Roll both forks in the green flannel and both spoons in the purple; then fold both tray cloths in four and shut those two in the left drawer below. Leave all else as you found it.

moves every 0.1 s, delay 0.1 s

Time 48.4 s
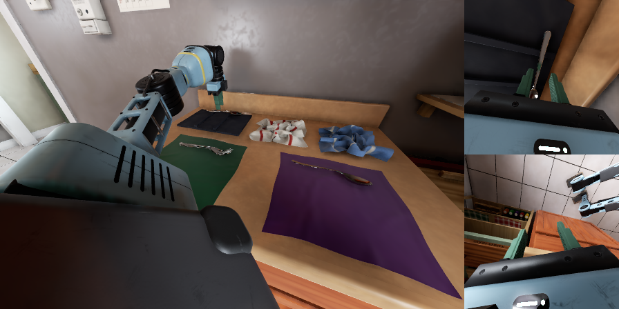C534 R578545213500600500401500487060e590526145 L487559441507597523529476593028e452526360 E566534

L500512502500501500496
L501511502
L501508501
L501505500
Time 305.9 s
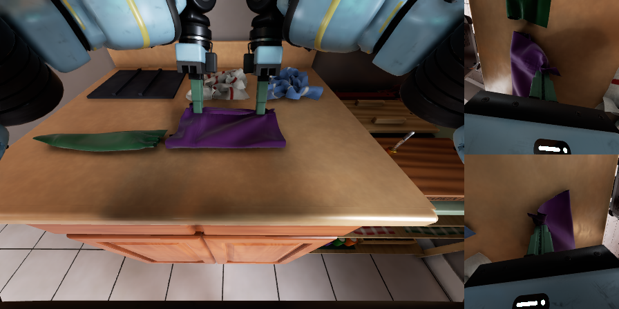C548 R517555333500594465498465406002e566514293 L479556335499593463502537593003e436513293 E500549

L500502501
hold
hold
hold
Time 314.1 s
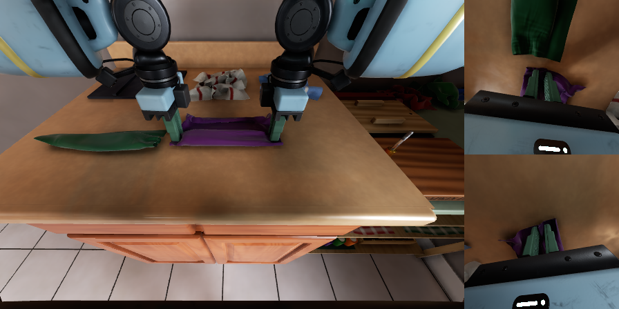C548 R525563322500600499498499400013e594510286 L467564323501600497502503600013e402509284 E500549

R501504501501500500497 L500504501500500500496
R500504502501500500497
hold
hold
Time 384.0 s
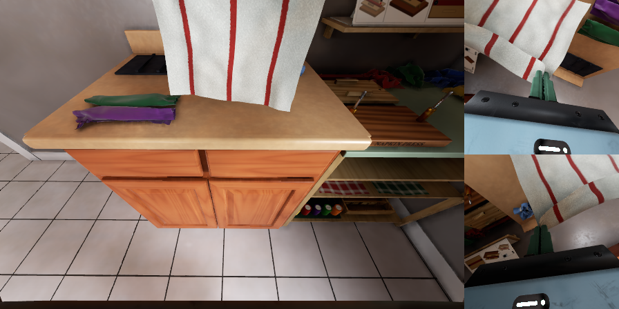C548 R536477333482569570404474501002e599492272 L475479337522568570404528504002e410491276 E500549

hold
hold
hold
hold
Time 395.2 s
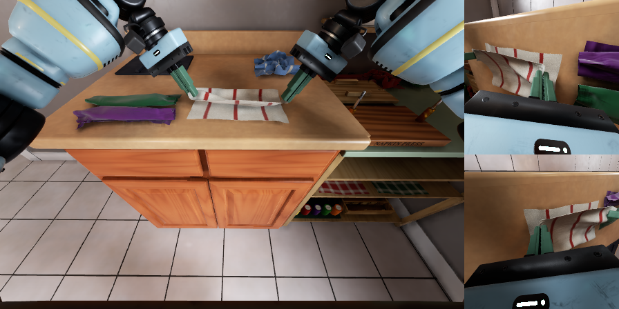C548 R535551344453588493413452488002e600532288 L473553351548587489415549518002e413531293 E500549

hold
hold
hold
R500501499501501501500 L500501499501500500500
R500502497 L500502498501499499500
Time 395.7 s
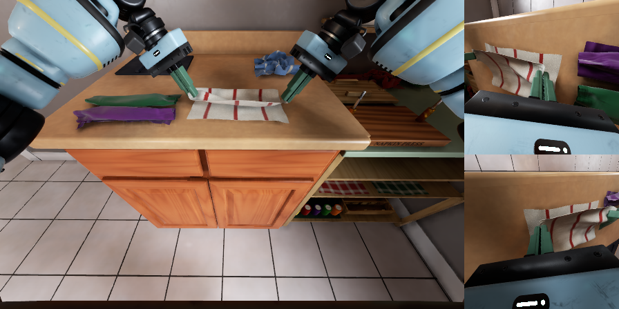C548 R535551344452588494413452488002e600533288 L473553350548587490415549518002e413531293 E500549

R501504496503503502500 L500504498502497498500
R500505495504505503500 L500505498504495497500
R500506494504505503500 L500506497504495496500
R500506494504505503500 L500506496504495496500
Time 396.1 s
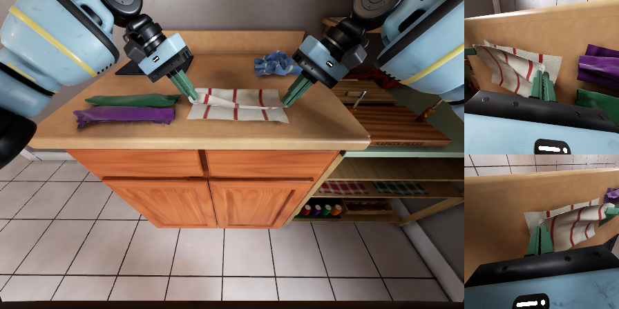C548 R535553342449586501414450491002e606536285 L473555349552586497416552516002e407535291 E500549

R500507494505505503500 L500507496504494496500
R500508494505505504500 L500507496504494496500
R499507496505506504500 L500507497504494496500
R499508497504507504500 L500508498505493496500
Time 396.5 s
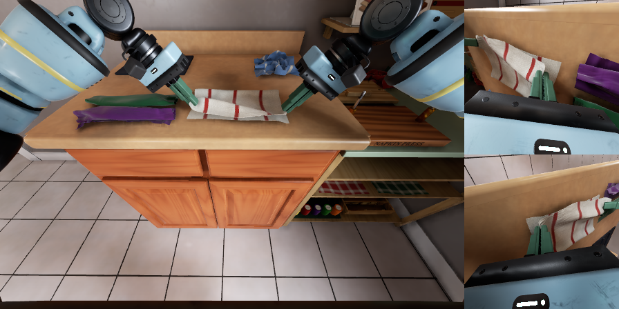C548 R535557340446583512416446494002e613540280 L473558348556583507417555511002e399540288 E500549

R499508498504508503500 L500509499505493496500
R499508498505507503500 L500508499504493496500
R500506499504505503500 L501506499503495497500
R500505500502503502500 L500505499502497498500e492501495
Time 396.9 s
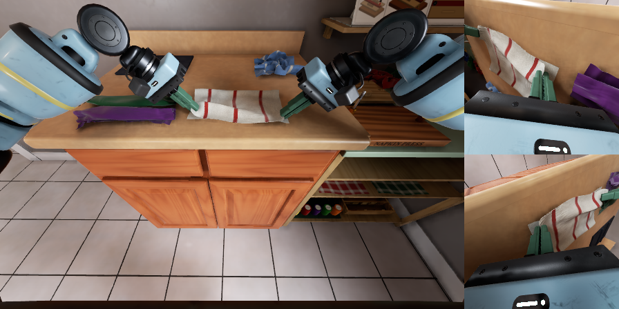C548 R534560339444579523418442499002e618543276 L473561347559579518419559507002e394544285 E500549

L500503500
R500501500500501500500
hold
hold
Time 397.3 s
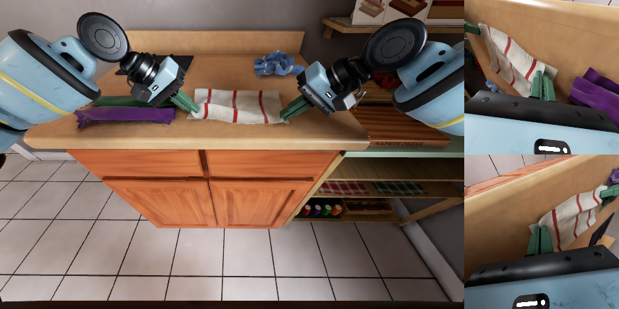C548 R534560339444579524419442500002e618543276 L473562347559578519420559507002e392544284 E500549

R501500500500500500510 L499499500501499500510
R503499500500501500511 L498498500501498500511
R505498500e504495497 L495498500500498500500
R507500500500501500500 L494498500500498500500
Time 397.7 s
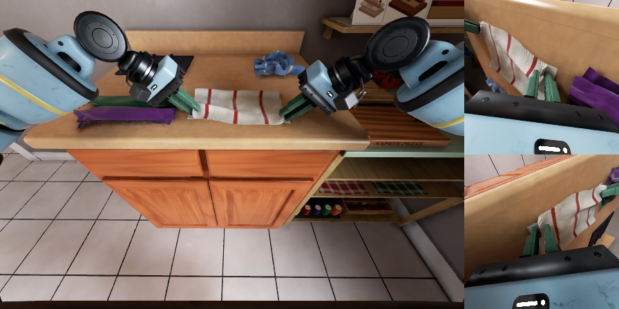C548 R535560339444579525419442501012e619542275 L472561347559578521420559505013e391543283 E500549

R509498501 L493496500
R511497500500500500505 L492494500500500501505
R513494501499500498500 L490492501500501502500
R513491502499499495505 L490489501499501504504
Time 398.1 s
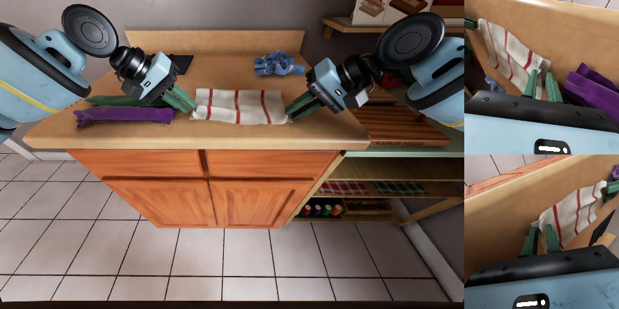C548 R540558339445580525418443501017e621541273 L469558347558579522419558505018e390542283 E500549

R513486503498499492500 L489486502498501508500
R514482504497499490503 L489482503498501511503
R514478505497499487500 L491479505499500514500
R512476506498500484500 L492477505499500516503
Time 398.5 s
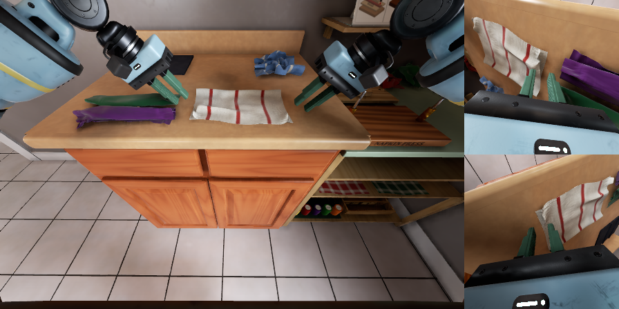C548 R546551341457588521411455502025e617534277 L464551349546587519411546505025e395534285 E500549

R510475507498500484500 L493477506499500516500
R509475507498500485504 L494478506499499515500
R507480506498500489500 L496481505500499512500
R505485504499501493500 L498486503500500508500
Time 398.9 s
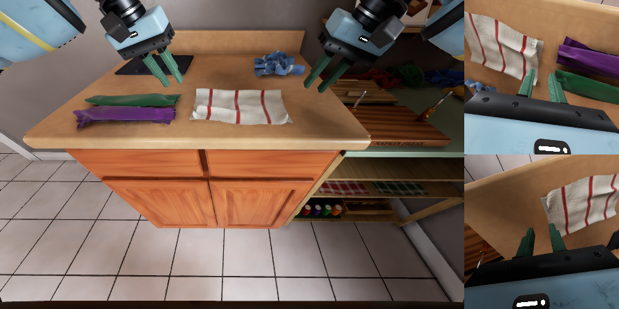C548 R550541344476595518403475503029e608524282 L462542351526595517403526504028e404522289 E500549

R502492502500501496500 L499493502
R501497501
L500500500
R500500500
hold
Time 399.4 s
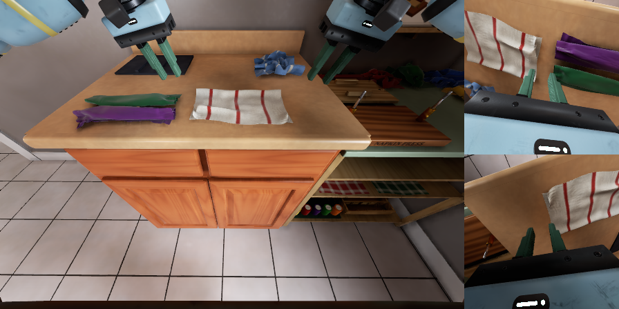C548 R551538344479596518402478504029e607522282 L462540351523596517403523504028e406521289 E500549

hold
R498501494 L504500498500500501500
R496501486501499499500e508497494 L508501495500499502503
R495501477502499497500 L512501492499499503500
R493501471502500496500 L515501490499500503500
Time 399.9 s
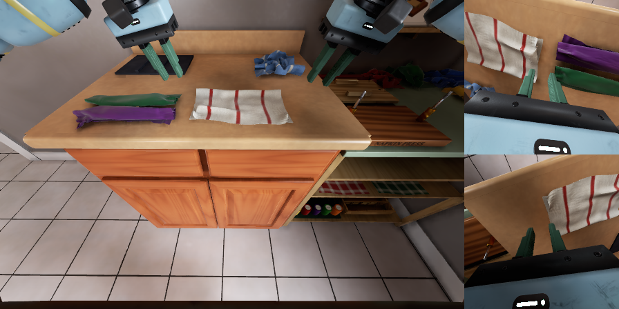C548 R550539340481596519402480503029e610521280 L464540350521596517402521503031e408520289 E500549

R492502468502500496500 L517502489498500504500
R491502467502499496500 L518502488498499504500e511493502
R491502465502499496500 L519502487498499504500
R491501464503500496500 L519501487499499505500
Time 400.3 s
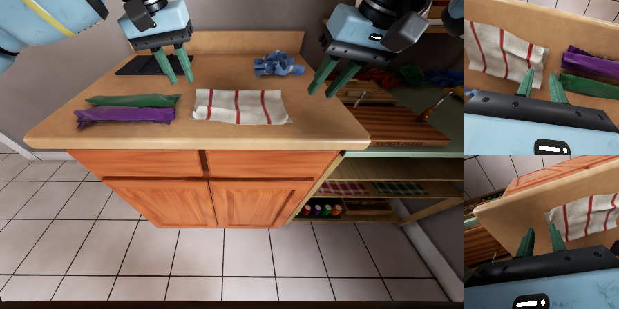C548 R546540326487596523401486501029e613521278 L472541345516598514401516502031e413518291 E500549

R491501464503500496500 L519502488498499505500e516489502
R491502465502499496503 L520502488498500504500e515485500
R491502465502499495500 L519502488498500504500
R490502465502499495500e498484496 L519502488498499504500
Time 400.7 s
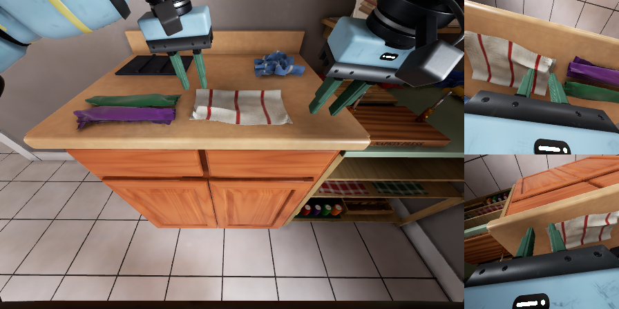C548 R542541311492596527400492500032e614518276 L480542340509599512400509501031e419513291 E500549

R490502468502500496500e499478493 L521502488499499504500
R490503472502500496500e495482497 L523503489499499504500
R489504479 L527504490499500503500
R487505486 L530505492
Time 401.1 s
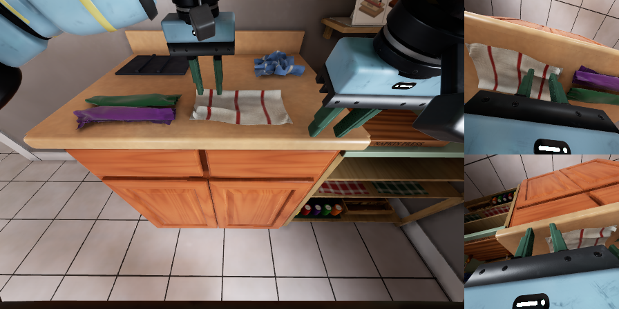C548 R538542298499595531400499500032e612511275 L490543335503600509400503500031e428512292 E500549

R486505492 L533505493
R486506495 L535506494500500500500
R486506498 L536506494
R486506499 L535507494e530498498
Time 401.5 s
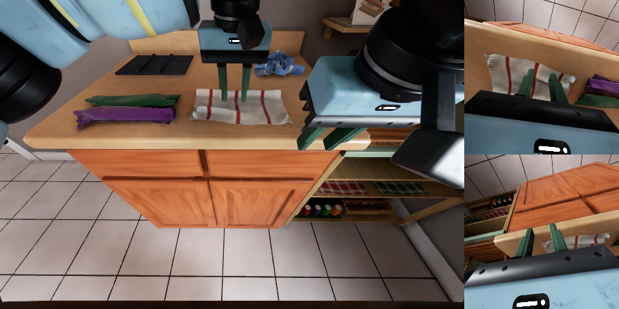C548 R532544294499595531400499500032e607510278 L505545332502600509400502500031e441513293 E500549

R486506499 L533506495
R487505499 L530505495
R490504499 L525505496
R493503500 L519504497
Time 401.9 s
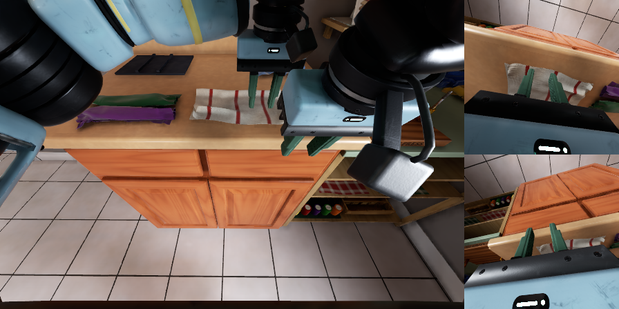C548 R526546294499595531400499500032e602510281 L519547329502600509400502500031e453512291 E500549

R496502500 L510502499
hold
hold
hold
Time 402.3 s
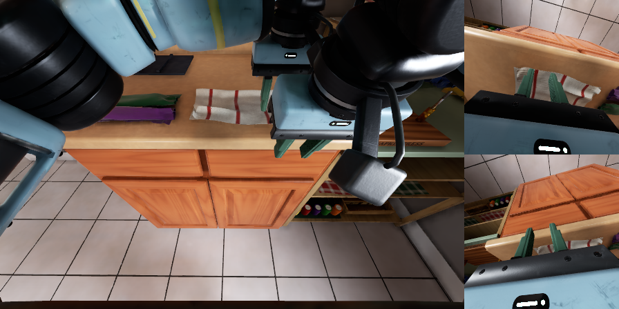C548 R524547294499595531400499500032e601510282 L522548329502600509400502500031e455513291 E500549

B504499500
B514496500
B527493500
B540489499
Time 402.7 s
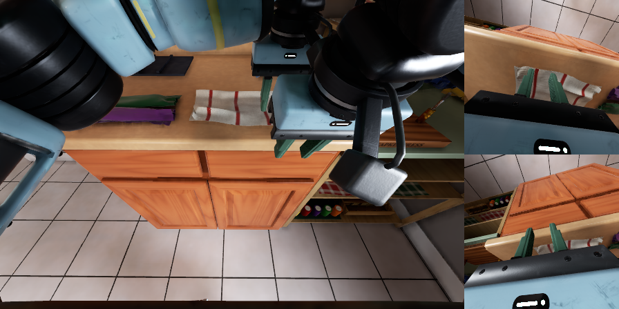C548 R525547294499595531400499500032e602510285 L522548329503600509400503500031e456513294 E500549

B550486499
B556484499
B557484500
B554485500
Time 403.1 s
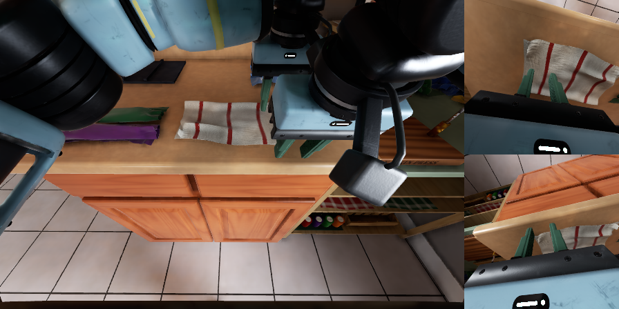C548 R525547294499595531400499500032e602510285 L522548329503600509400503500031e456513294 E500549

B548487499
B538490499
B524493500
R499499498501500499500 B510497500
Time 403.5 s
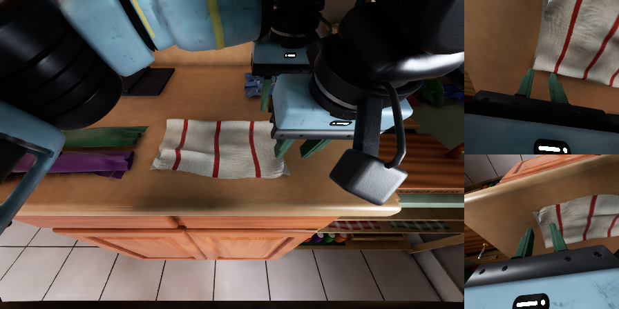C548 R524547293498595530400498500032e601510282 L522548329502600508400502500031e455513291 E500549

hold
hold
R500500499
hold
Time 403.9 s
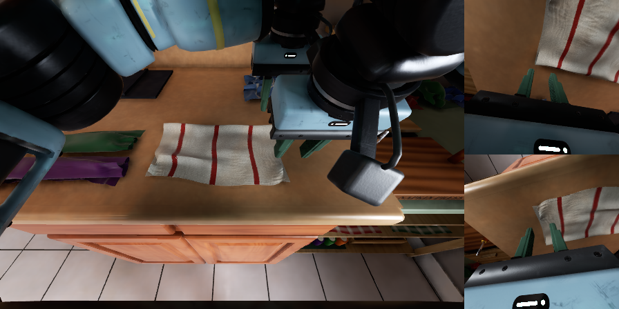C548 R525547294499595531400499500032e601510282 L522548329503600509400503500031e455513291 E500549

hold
hold
R500503500 L500503499
R499508502 L500508499
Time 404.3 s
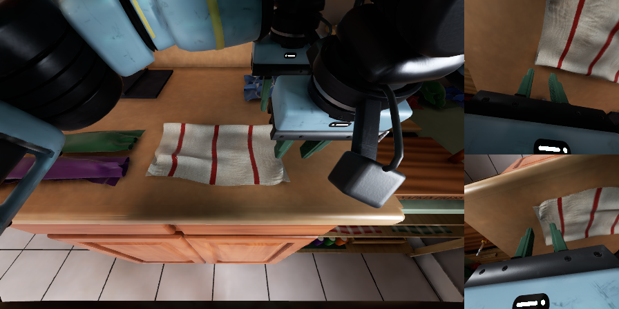C548 R525547294499595531400499500032e601510282 L522549329503600509400503500031e455513291 E500549

R499512503 L500512500
R499514502 L500514499
R499515502 L501515499
R498515502 L501514499
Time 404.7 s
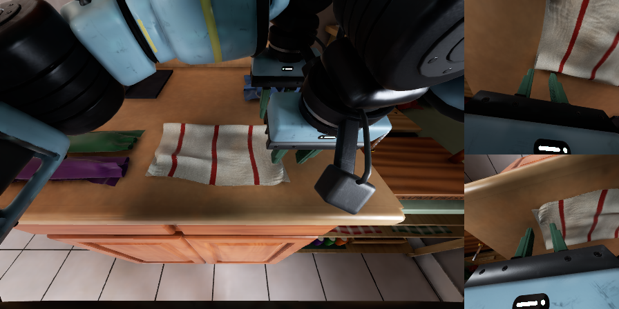C548 R524553295499595531400499500032e601513283 L522554329502600509400502500031e454516292 E500549

R499513502 L500513500
R499511501 L500512500
R500511501 L500511500
R500510500 L500509500
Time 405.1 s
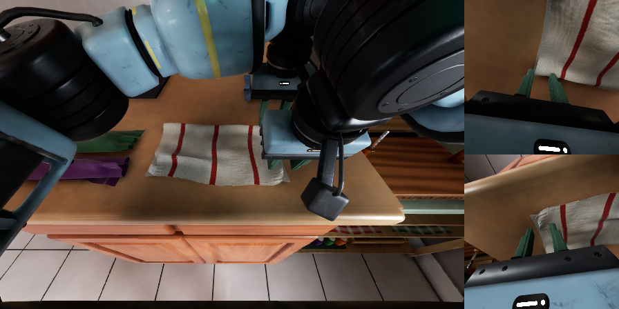C548 R524558295499595531400499500032e601516284 L523560328502600509400502500031e453519293 E500549

R500507500 L500507500
R500505500 L500505500
L500503500
hold
